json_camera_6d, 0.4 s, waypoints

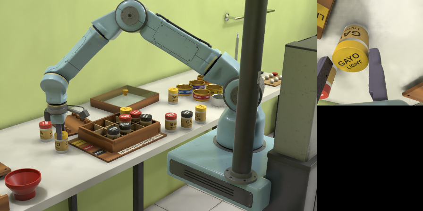R -334 102 1487, -1 94 35, 5 35 -94, 55. Base. Camera 1453, 1 -94 -35
{"arm": {"position": [-0.334, 0.102, 1.487], "rotation": [0.998, -0.009, 0.054, 0.054, 0.348, -0.936], "gripper": 0.055}, "base": [0.000, 0.000, 0.000]}

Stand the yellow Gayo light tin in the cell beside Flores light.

{"arm": {"position": [-0.333, 0.110, 1.492], "rotation": [0.998, -0.005, 0.056, 0.054, 0.353, -0.934], "gripper": 0.055}, "base": [0.000, 0.001, 0.000]}
